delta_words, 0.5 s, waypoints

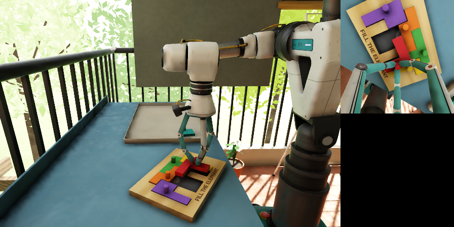R 78 333 541, -1 100 1, -13 -1 99, 9, tips 0 -10 199, 10 6 199, -9 5 199. Base. Camera 386, 0 33 94, 100 0 0

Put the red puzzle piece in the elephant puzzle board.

R down 11 near 2 close 9t500509497i486491494m515493494 B500501500
